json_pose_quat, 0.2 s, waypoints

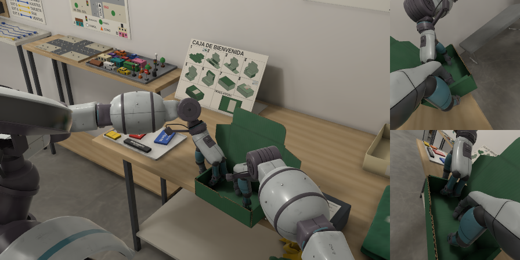R 793 -103 24, 1 -1 -100, 70 71 0, 48, tips 21 24 154, 30 93 155, 6 92 154. L 799 39 32, 1 2 -100, 8 100 2, 9, tips 23 -46 152, 29 -74 154, 5 -75 153. Base. Camera -97 -578 898, 68 51 -52, 60 -80 -1
{"right": {"position": [0.793, -0.103, 0.024], "rotation": [0.008, 0.378, 0.926, -0.004], "gripper": 0.048, "thumb": [0.021, 0.024, 0.154], "index": [0.030, 0.093, 0.155], "middle": [0.006, 0.092, 0.154]}, "left": {"position": [0.799, 0.039, 0.032], "rotation": [0.003, 0.040, 0.999, 0.012], "gripper": 0.009, "thumb": [0.023, -0.046, 0.152], "index": [0.029, -0.074, 0.154], "middle": [0.005, -0.075, 0.153]}, "base": [0.000, 0.000, 0.000]}

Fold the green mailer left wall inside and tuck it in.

{"right": {"position": [0.792, -0.104, 0.008], "rotation": [0.009, 0.379, 0.926, -0.002], "gripper": 0.056, "thumb": [0.024, 0.019, 0.154], "index": [0.030, 0.097, 0.155]}, "left": {"position": [0.802, 0.038, 0.032], "rotation": [0.000, 0.042, 0.999, 0.000], "gripper": 0.024, "thumb": [0.023, -0.035, 0.153], "index": [0.029, -0.082, 0.154], "middle": [0.005, -0.083, 0.154]}}
